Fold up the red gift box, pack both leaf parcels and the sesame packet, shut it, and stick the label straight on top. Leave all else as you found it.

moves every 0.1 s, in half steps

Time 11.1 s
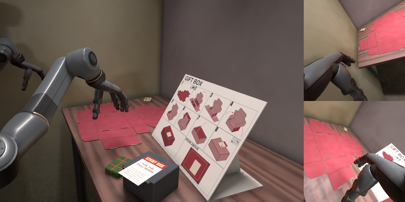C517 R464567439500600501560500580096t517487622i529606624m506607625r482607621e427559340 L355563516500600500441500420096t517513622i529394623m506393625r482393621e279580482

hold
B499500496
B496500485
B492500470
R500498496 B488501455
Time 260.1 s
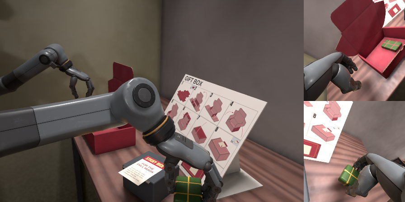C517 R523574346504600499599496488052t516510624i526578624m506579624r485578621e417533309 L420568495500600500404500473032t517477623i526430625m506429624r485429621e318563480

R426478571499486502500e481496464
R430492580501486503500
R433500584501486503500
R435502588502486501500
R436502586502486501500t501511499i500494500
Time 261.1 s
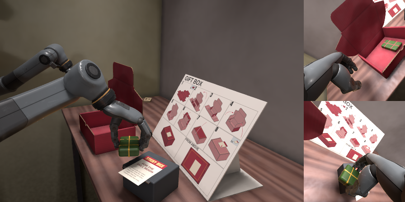C517 R489572389503600500599497513051t517511624i526579625m506579624r485578621e415538309 L420568495500600500404500473032t517477623i526430625m506429624r485429621e318563480

R446502593500484500500
R450504594500486500500
R451504592502488501500
R453502593502486501500
R453502593500486500500e512508561
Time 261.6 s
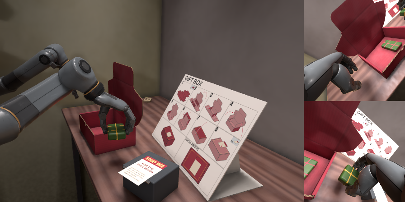C517 R474573417503600501596497527051t517511624i526579625m506579624r485578621e418544324 L420568495500600500404500473032t517477623i526430625m506429624r485429621e318563480

R450504594500486500500e511504563
R450504594502486501500
R452502595502486501500
R452502595500486500500
R450504594500486500500
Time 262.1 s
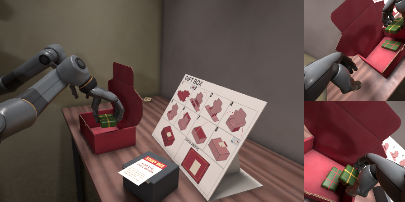C517 R460575443502600501592498540051t517511624i526579625m506579624r485578621e419545343 L420568495500600500404500473032t517477623i526430625m506429624r485429621e318563480

R450504594500486500500
R450502594503486499500e495490575
R452502595503486499500
R456502588500486500500
R471502552500492500500
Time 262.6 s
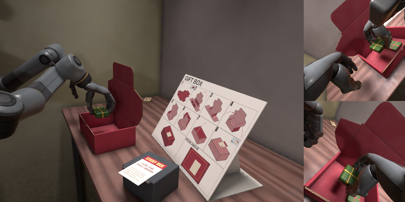C517 R447576468502600501586498551051t517511624i526579625m506579624r485578621e416543363 L419568495500600500404500473032t517477623i526430625m506429624r485429621e318563480

hold
hold
R502498497
R500502500
R503524504
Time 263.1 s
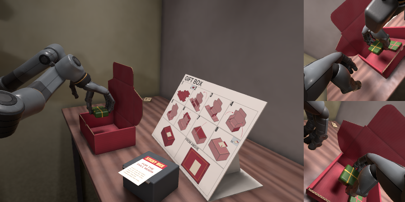C517 R447576469502600502586497551051t517511624i526579625m506579624r485578621e416543365 L420568495500600500404500473032t517477623i526430625m506429624r485429621e318563480

R504548505
R504560505
R507560504
R504560505
R504554505e493510505
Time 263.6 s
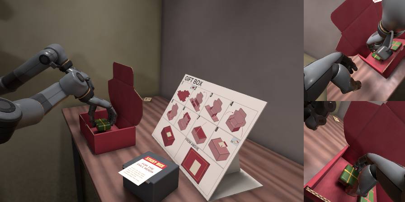C517 R449591470502600501586497551051t517511624i526579625m506579624r485578621e412548366 L420568495500600500404500473032t517477623i526430625m506429624r485429621e318563480

R503542504
R503524502
R500514500
R500512500
R500508500
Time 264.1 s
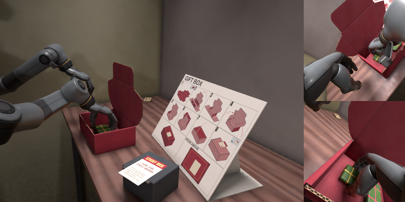C517 R449599471502600501586497551051t517511624i526578625m506579624r485578621e411549367 L419568495500600500404500473032t517477623i526430625m506429624r485429621e318563480

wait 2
Rt501508500i500495500
Rt500503500i500498500m500499500r500499500
Rt500499500i500501500m500501500r500501500
Rt500499500i500501500m500502500r500502500
Rt500498500i500502500m500502500r500502500
Rt500498500i500502500m500503500r500503500
Rt500495500i501507500m500506500r499507500
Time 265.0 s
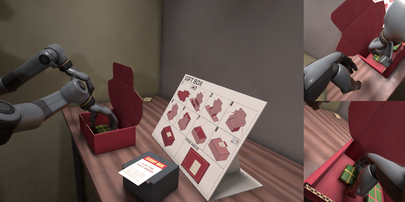C517 R449599470502600501586497551057t517508624i527581625m506582624r484581621e411549367 L419568495500600500404500473032t517477623i526430625m506429624r485429621e318563480

Rt500495500i501508500m500507500r499508500
Rt500497500i501506500
Rt500501500
Rt500501500
Rt500501500
R500494500
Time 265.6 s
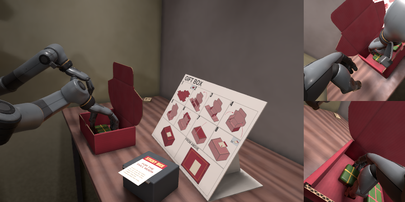C517 R449599470502600501586497551067t517505624i527588625m506588624r484588621e411549367 L420568495500600500404500473032t517477623i526430625m506429624r485429621e318563480

R497468498
R493438496
R491426495
R491426495
R491426495e517474498
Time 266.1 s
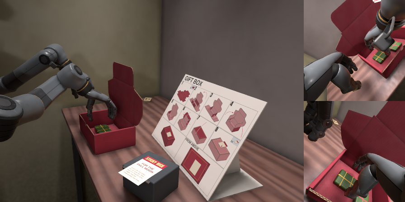C517 R447582469503600502586497551067t517505624i527588625m506588624r484588621e414546365 L419568495500600500404500473032t517477623i526430625m506429624r485429621e318563480

R493430496
R495458497
R498484499
hold
hold
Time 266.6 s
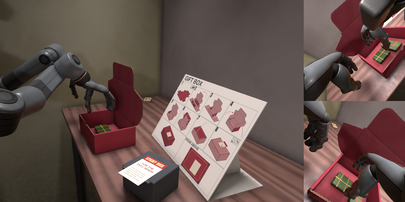C517 R447575469502600501586497551067t517505624i527588625m506588624r484588621e416543365 L420568495500600500404500473032t517477623i526430625m506429624r485429621e318563480

hold
hold
R499460481508496490500t500505500i500496500m500494500r501494500 L488504521500494500500t500506500i501494500m500494500r499494500
R498420462512492482500t500511500i499491500m500489500r501489500 L479510541500486500500t500512500i501488500m500489500r499489500
R497404452516490479500t500512500i499490500m500488500r501488500 L474512547500484500500t500516500i502484500m500484500r499485500
R496404454516490479500t500511500i499490500m500495500r500495500e521486438 L474510547500484500500t500518500i502482500m500482500r498483500
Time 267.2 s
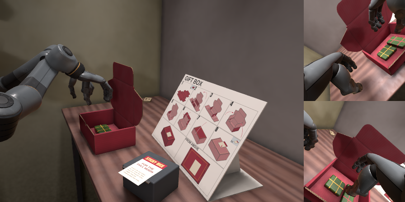C517 R447561463513599510582484554050t517513624i527581625m506579624r485579621e419542356 L416570502500600500406500466052t517487623i527419625m506419624r484419621e315563481

R497406455514490478500t500503500i500495500m500495500r500495500e519482442 L475512550502484501500t500519500i502482500m500482500r498482500
R498406458514490478500t500502500i500495500e514482446 L476512551502482501500t500517499i501486500m500484500r499486500
R496406457516490479500i500497499m500499500e511484447 L476514548500482500500r499490500
R497408455515490481500t501510498i499492498m500498499e509482450 L474512547500484500500i500495500r499494500
R497408455515492481500t500501500i500499500m500499500e507482451 L474512547500484500500t500502500m500498500
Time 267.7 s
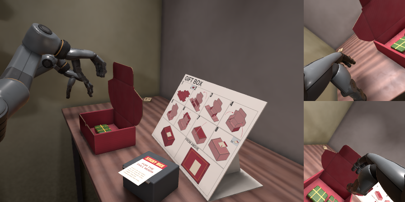C517 R447535451530592527571460557038t517519624i526572624m506575624r485574621e423538341 L409573516500600500413500451094t517509623i529399625m506398625r483399621e310564482

R498408458516492479500t500508499i500496500m500497500e505480455 L476512548501484498500
R498410458514490478500t499497501i500503501m500500501e503480454 L476512548500484500500
R497414460513490480500i500502500e501482457 L477512546502486501500
R498446474510494487500m500501500e499488472 L486506529502490501500
Rt500498500 L495502509500496500500
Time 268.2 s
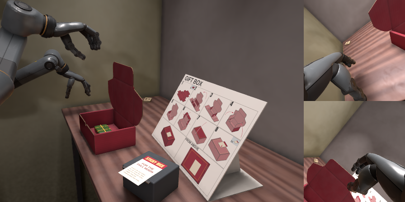C517 R447513442542581540559441556035t517521624i526573625m506573625r485574621e424533329 L403576527500600500420500441095t517509623i529399625m506397625r482397621e307564483

R502500501
hold
hold
hold
B503500500
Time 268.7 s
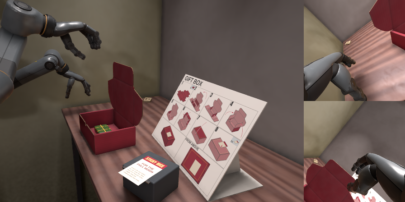C517 R447512442543581541558441556037t517520624i526573625m506574624r485574621e424533329 L403576527500600500420500440095t517509623i529399625m506397625r482397621e307564483

B510500499
B520500499
B531500498
B542500497
L503504502 B550500496
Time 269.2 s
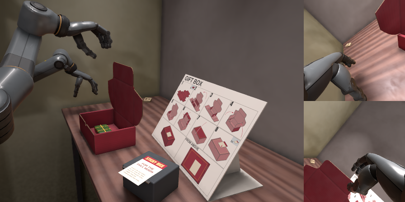C517 R458512448543580541558441555037t517520624i526573625m506574624r485574621e435533336 L414576534501600500420500440095t517509623i529399625m506397625r482397621e318564490

B556500495
B561500495
B565500495
B566500496
B565500495
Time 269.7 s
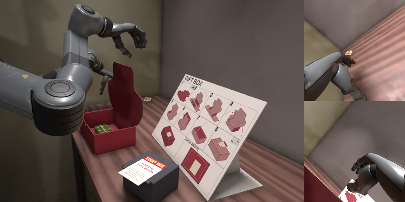C517 R485512461544580540559441555037t517520624i526573625m506574624r485574621e463533351 L442576548500600500419500441095t517509623i529399625m506397625r482397621e348564507

B562499495
B558499496
B553500498
B545500500
B536500499
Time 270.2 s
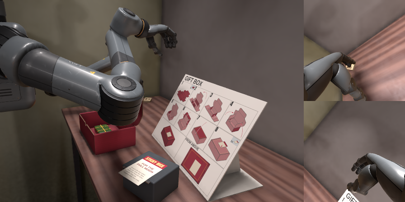C517 R514512476544581539560441554037t517520624i526573625m506574624r485574621e488533365 L473576563500600500418500443095t517509623i529399625m506397625r482397621e376564523

B526500498
B516500499
hold
hold
hold
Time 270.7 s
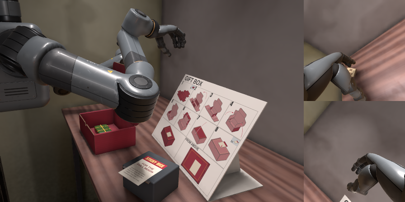C517 R523513480544581539560441554037t517520624i526573625m506574624r485574621e495533368 L482576567500600500418500443095t517509623i529399625m506397625r482397621e383564526

hold
hold
hold
hold
hold
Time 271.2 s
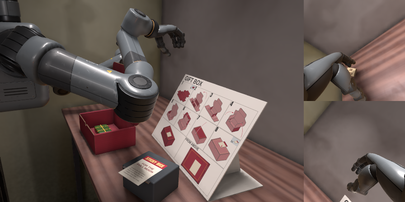C517 R522512480544581539560441554037t517520624i526573625m506574624r485574621e495533368 L482576567500600500418500443095t517509623i529399625m506397625r482397621e383564526

L503502515500484500500
L509504530500468500500
L510504535503462499500
L510504535503462499500
L508504534503462499500
